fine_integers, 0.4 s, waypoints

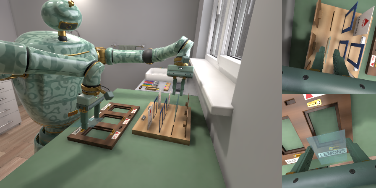R 454 -98 61, -9 -4 -100, 32 -95 0, 75. L 685 201 146, 11 -33 -94, -95 -30 -1, 21. Base. Camera 926 -443 377, -53 78 -34, 82 57 2
45433,-9803,6144,30759,5087,-1500,7472,68459,20062,14621,23376,-17224,4293,2068,0,0,0

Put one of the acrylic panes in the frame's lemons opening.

47091,-9164,5718,30737,5101,-1381,7085,68523,20066,13663,23374,-17227,4296,1768,10,15,-3
